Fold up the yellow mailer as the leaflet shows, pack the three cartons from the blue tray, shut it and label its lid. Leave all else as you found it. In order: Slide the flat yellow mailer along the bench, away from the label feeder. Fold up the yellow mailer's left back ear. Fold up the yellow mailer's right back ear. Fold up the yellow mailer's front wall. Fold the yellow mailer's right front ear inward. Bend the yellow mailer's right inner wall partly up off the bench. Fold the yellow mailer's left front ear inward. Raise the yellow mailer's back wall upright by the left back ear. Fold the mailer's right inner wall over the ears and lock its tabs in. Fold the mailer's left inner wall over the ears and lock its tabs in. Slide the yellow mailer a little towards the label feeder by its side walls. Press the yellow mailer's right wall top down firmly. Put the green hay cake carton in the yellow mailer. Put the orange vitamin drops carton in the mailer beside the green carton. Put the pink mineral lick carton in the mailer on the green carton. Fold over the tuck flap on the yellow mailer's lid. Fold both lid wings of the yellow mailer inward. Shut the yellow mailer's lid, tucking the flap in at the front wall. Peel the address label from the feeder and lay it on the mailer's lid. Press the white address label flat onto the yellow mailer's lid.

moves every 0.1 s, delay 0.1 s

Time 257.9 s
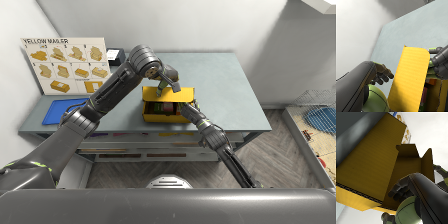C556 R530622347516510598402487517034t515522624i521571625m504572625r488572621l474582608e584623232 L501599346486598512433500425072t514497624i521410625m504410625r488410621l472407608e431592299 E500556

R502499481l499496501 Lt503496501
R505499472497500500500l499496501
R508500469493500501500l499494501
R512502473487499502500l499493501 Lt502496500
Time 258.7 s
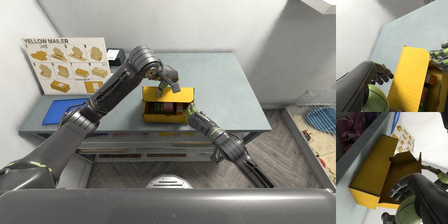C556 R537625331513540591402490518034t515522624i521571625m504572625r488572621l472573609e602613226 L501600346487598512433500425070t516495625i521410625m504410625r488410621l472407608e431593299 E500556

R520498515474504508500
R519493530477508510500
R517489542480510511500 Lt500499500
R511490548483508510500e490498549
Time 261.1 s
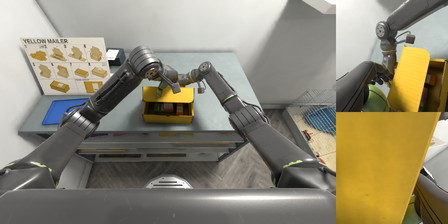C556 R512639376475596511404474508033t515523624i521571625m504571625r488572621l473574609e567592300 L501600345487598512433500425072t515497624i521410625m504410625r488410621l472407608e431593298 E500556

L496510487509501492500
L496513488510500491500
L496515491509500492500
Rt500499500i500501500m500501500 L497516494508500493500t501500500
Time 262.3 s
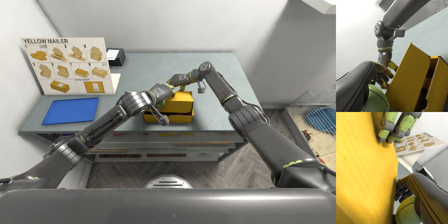C556 R512639376475596511404474508031t515524624i520570625m504571625r488572621l473574609e567592301 L500617342507594534436530430075t516500624i521410625m504410625r488410621l472407608e418609277 E500556

Rt500499500 L500512494
L500508496499500501500t498494500
Lt498494501i501503501
Lt498495501i501504501
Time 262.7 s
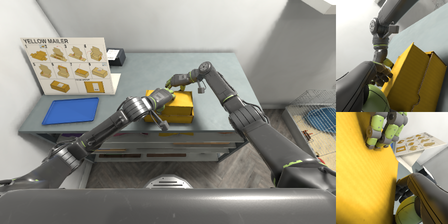C556 R512639376475596511404474508032t515523624i520570625m504571625r488572621l473574609e567592301 L500621340507594534436530430075t516498624i520407625m504410625r488410621l472407608e417610274 E500556

hold
Rt500501500 L500503499498500502500t497495500i502505500
L499506497495500505500
L498509495492500507500t498496500i501503500m500501500r500505500l500505501
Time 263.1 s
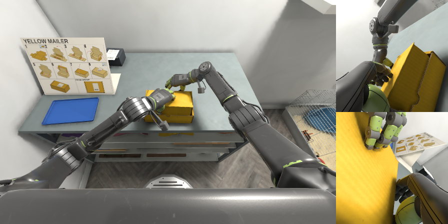C556 R512639376475596511404474508032t515523624i520570625m504571625r488572621l473574609e567592301 L500622340507594534436530429074t516497625i520407625m504410625r488410621l472407608e417610274 E500556

L499508493492500508500t499494500i500505501m500502500
L499507492494500507500t500498500i500504501
Rt500498500i501501500 L500508492495500505500i500506501m500501500r500496500l500496499
L500509492496500503500t500505500i500504500m500498500l500498500
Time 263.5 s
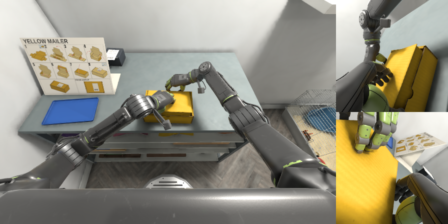C556 R512639376475596511404474508031t515524624i520570625m504571625r488572621l473574609e567592301 L499625338497597524434516427068t515492625i521406625m504411625r488414621l472412609e420609277 E500556

L500509494497501502500m500498500
L499508497i501504500l501500500
L499505499499500501500l500498500
L500502499i501505501
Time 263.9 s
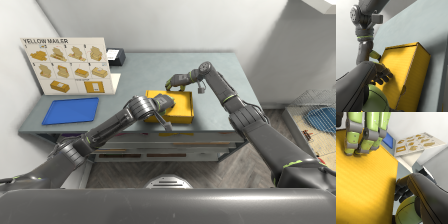C556 R512639376475596511404474508034t515522624i521571625m504571625r488572621l473574609e567592301 L499629336495598520433512427073t515496625i520407625m504410625r488409621l473410609e420610277 E500556

Li501506501
hold
R500492501t500501500r500496500l500496500 L499493499t500490500i501514500m500511500r500511500l500511501
R500476503t501508499i499497500m500498500 L499476499499500502500t500489500m500512500r500512500l500512501
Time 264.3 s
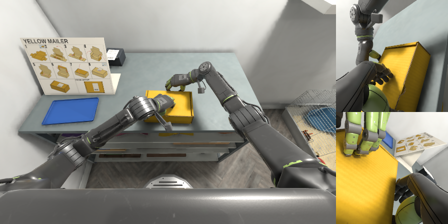C556 R512639376475596511404474508034t515522624i521571625m504571625r488572621l473574609e567592301 L499629336495598520433512426073t515497625i521408625m504410625r488409621l473409609e420610277 E500556

R499464505t500501500i499500500m500499500 L495462503498498504500t500489500i500512500m500512500r500512500
R497461506500501501500t501508499i500496500m500497500 L486462509494494509500t500492500m500505500r500505500l499501499
R489463507500503504500t500500501i500498500 L478468513491491513500t500498500m500504500r500504500l499501499
R476469508501506508500t500505500i500497500 L473474516489490514500t500498500
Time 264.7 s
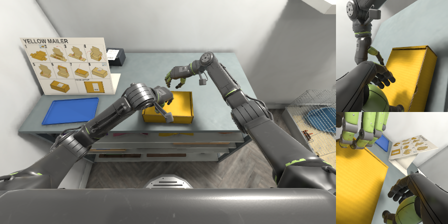C556 R511626378475596512404474509028t515526624i521570625m504570625r488568621l473570609e568588303 L496616337487598515436503423047t515485625i521423625m504422625r488422622l473421610e423604286 E500556

R465474509502508511500t499498501i500499500m500499500 L469475513488491511500i500502500m500501500e502472525
R461478509502509512500 L463473506488494504500t501493499i500504500m500502500e482469517
R460479509502509512500 L462472499489497494500t500498500i500501500m500501500e462470505
R460480509502509512500 L467476491491501485500i500499500m501500500e453477491
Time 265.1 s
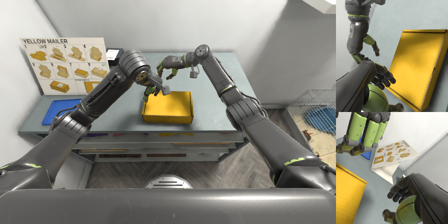C556 R497614383462591517410460518025t515528624i521567625m504568625r488568621l473570609e562587304 L481605341472596495447480417042t515482624i521426625m504425625r488424622l472422609e422592296 E500556

R460479509502510512500 L473481486493504481500m500499500e454488480
R461480509502510512500e479497501 L477485484495504479500
R462480509502509513500e482492504 L478486483496505479500
R462479509502509513500e482489505 L476487482498506479500
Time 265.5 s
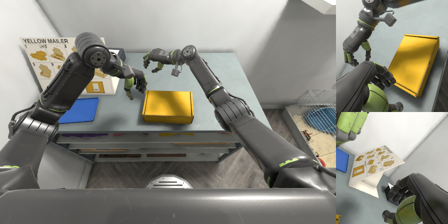C556 R479606388450583525423444529025t515527624i521567625m504568625r488568621l473570609e554587304 L470597336498599485440487421041t515481625i521425625m504425625r488424622l472422609e404586288 E500556

R470484507501508510500e484490504 L472491481502506483500
R486491503501504505500e491494502 L465497481510506491500
R498497499 L465503483516506499500
L471508486518504506500
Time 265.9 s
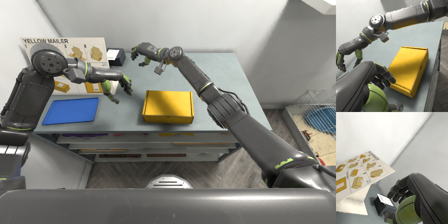C556 R466599392442575532435433536026t515527624i521567625m504568625r488568621l473570609e548584305 L457593329520597489431506428041t515481625i521425625m504424625r488424622l472422609e389589269 E500556

L476512490518503510500
L478513492518502511500
L482510494514501509500
L492504496507501505500
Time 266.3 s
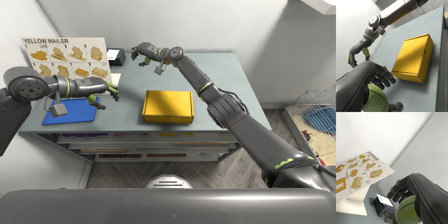C556 R467599393441574532435433536026t515527624i521567625m504568625r488568621l473570609e548584306 L444598326508598516426517435041t515481625i521425625m504424625r488424622l472422609e380585249 E500556

hold
hold
hold
L501499499
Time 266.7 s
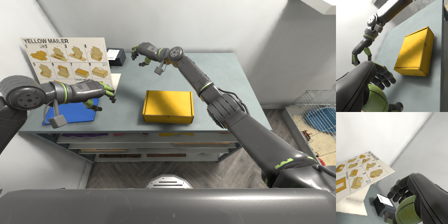C556 R467599393442574532435433536026t515527624i521567625m504568625r488568621l473570609e548584306 L442599325504597523425518437041t515481625i521425625m504424625r488424622l472422609e379584245 E500556

L501499498
R502498498 L502499498
hold
hold
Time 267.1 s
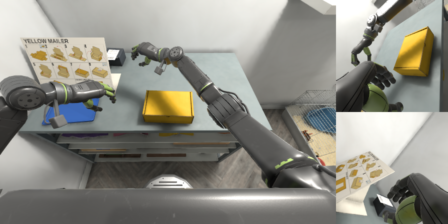C556 R467599393442574532435433536026t515527624i521567625m504568625r488568621l473570609e549584306 L442599325504597522425518437041t515481625i521425625m504424625r488424622l472422609e379584245 E500556

hold
Le505510502
Le514523504
Le520530506
Le523531507
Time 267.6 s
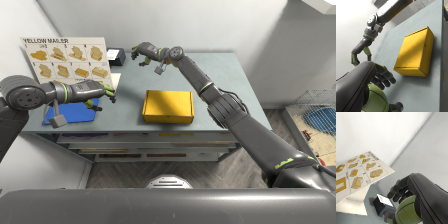C556 R467599393442574532435433536026t515527624i521567625m504568625r488568621l473570609e549584306 L442599325504597522425518437041t515481625i521425625m504424625r488424622l472422609e381589246 E500556

Le525530509
Le527528510
Le528525510
L500498499e529523511
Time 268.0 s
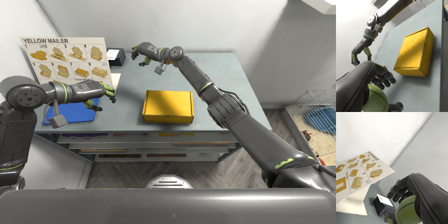C556 R467599393442574532435433536026t515527624i521567625m504568625r488568621l473570609e549584306 L442599325505597522425518437041t515481625i521425625m504424625r488424622l472422609e392602249 E500556

Le524518510
L501499499
hold
hold
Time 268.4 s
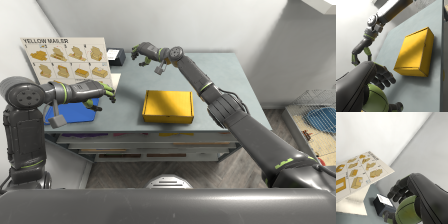C556 R467599393442574532435433536026t515527624i521567625m504568625r488568621l473570609e548584306 L442599325505597522425518437041t515481625i521425625m504424625r488424622l472422609e402610253 E500556

hold
R503498498 B500500501
R506498498500501500500 B501501502
R508499499 B501502504
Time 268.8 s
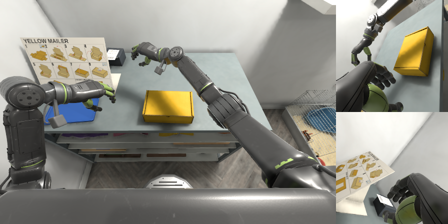C556 R467599393442574532435433536026t515527624i521567625m504568625r488568621l473570609e549584306 L442599325504597522425518437041t515481625i521425625m504424625r488424622l472422609e402610253 E500556

R510499499500501500500 B502502506
R513499498500502500500 B502502508
R515499497500502500500 B503503510
R518499497500502500500 B504504511
